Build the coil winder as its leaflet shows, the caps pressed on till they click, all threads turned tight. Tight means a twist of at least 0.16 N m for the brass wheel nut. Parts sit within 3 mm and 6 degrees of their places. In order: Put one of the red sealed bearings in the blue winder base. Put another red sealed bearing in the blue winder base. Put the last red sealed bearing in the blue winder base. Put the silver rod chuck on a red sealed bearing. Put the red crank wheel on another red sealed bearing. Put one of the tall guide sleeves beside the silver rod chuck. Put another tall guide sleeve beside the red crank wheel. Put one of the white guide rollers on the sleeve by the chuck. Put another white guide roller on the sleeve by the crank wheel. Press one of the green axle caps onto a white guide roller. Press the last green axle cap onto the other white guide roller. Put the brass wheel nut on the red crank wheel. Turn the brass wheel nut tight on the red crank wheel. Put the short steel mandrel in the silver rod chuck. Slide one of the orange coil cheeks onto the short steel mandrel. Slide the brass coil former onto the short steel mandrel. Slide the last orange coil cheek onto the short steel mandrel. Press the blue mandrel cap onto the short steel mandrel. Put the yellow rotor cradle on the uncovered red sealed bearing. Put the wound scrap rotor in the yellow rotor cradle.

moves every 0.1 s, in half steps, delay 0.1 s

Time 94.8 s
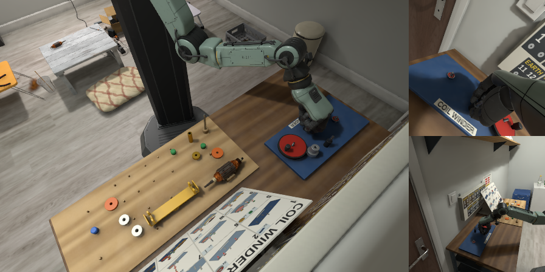C557 R580657360502600497566496425006t519542648i531568649m508566650r487552568e483620424

R500508500
R502506501
R504502500
R502504501
R500504500
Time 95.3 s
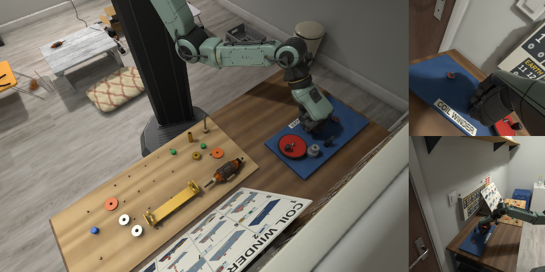C557 R580656360502600497566496425006t520542648i531568649m508566650r487552568e484620424

R500506500
hold
R500508500
R501506498
R501504498
R500504500
hold
R500506500
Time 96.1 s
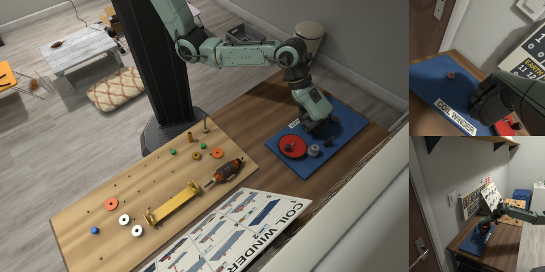C557 R580656360502600497566496425006t520542648i531568650m508566650r487552568e483620424

hold
R498508499
R498506499
R498504499
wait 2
R498506499
R498508499
hold
R497506501
R495504502
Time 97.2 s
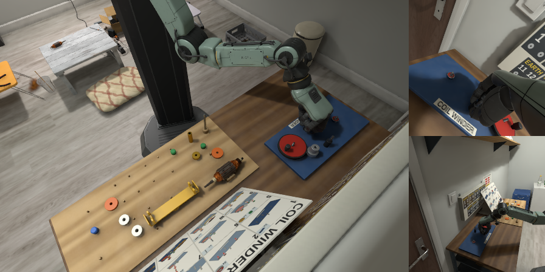C557 R580656360502600497566496425006t520542648i531568650m508566650r487552568e483620424

hold
R499502502
R500502504
hold
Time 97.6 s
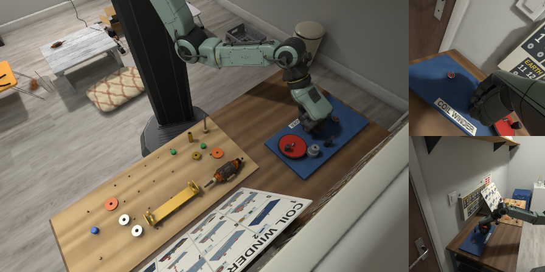C557 R580656360502600497566496425006t520542648i531569650m508567650r487552568e483620424

R501500503
hold
R501502503
R501504503
R502504501
R502506501i498492497
hold
R503504504
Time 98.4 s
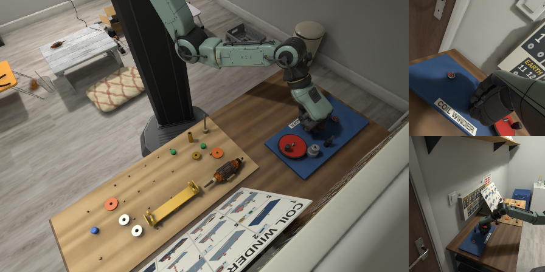C557 R580656360502600497566496425006t520542648i531569650m508566650r487552568e483620424

R504502502
R503502499
R502504501
R502506501
R500506500
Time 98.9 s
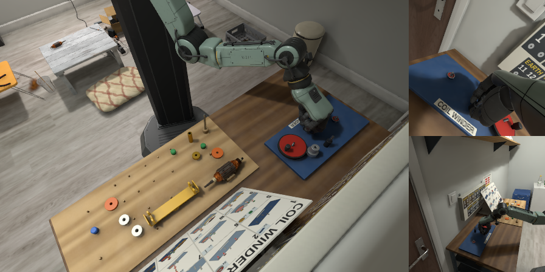C557 R580657360502600497566496425006t520542648i531568649m508566650r487552568e483620424

hold
R504504500
R506504501
R504502500
R505500498
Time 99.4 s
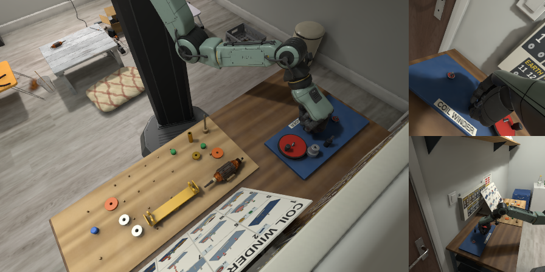C557 R580657360502600497566496425006t519541648i530568649m508566650r487552568e484620424

R503500499
R500502500
R501504498
R501506498
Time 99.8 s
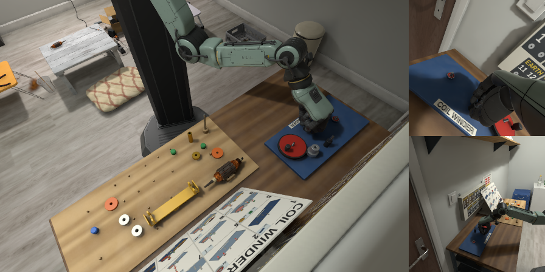C557 R580656360502600497566496425006t519541648i530568649m508566650r487552568e484620424

R500506500
hold
R502508501
hold
R500508500
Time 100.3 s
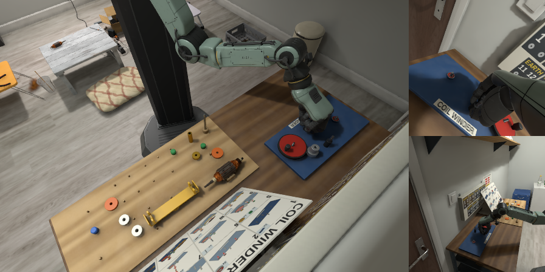C557 R580657360502600497566496425006t520541648i530568649m508566650r487552568e483620424

R500508500
R500506500
R501504498
R499504497
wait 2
R500506500
hold
R497506496
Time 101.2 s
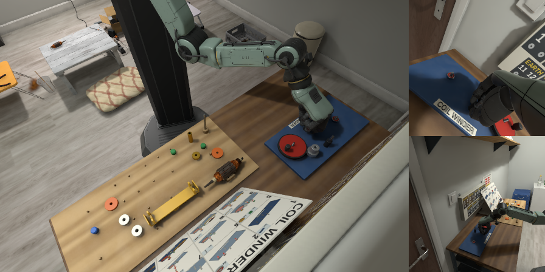C557 R580657360502600497566496425006t520541648i530568649m508566650r487552568e483620424

R498504495
Rt501514496i499494498m500497499
R497502496
R496500498
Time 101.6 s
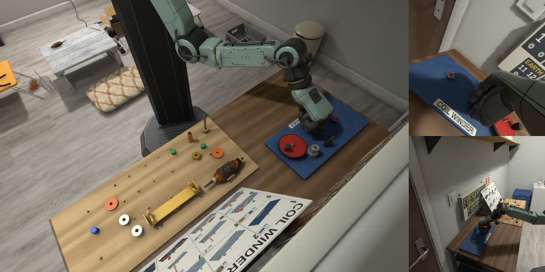C557 R580656360502600497566496425006t520541648i531568649m508566650r487552568e483620424

R497502496
R499504497
R498506499
hold
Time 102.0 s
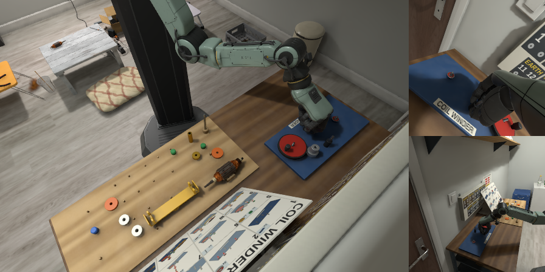C557 R580656360502600497566496425006t520542648i531569650m508566650r487552568e483620424

R497506496
R496504498
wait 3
R498506499
R498508499
hold
R496506498
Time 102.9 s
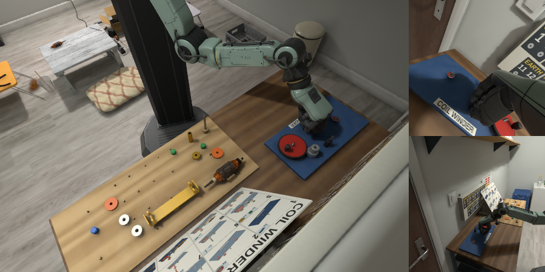C557 R580657360502600497566496425006t520542648i531569650m508566650r487552568e483620424

R495504502
hold
R497502501
R496502503i498491497m499494498
hold
R500504500
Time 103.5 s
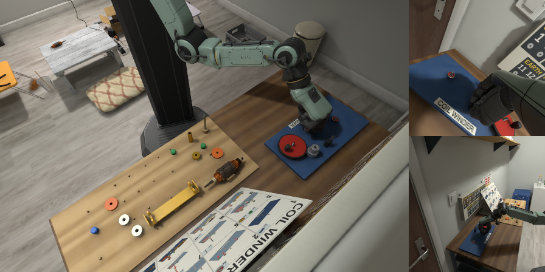C557 R579656360502600497566496425006t520543648i531570650m508567650r487552568e483620425

R500506500
hold
R499506502
R500504504
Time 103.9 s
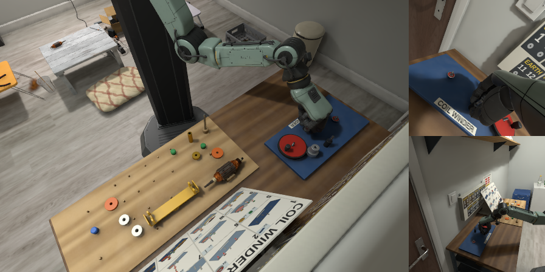C557 R579656360502600497566496425006t520543648i531569650m508567650r487552568e483620424

hold
R501502507
R502500505
R502502501
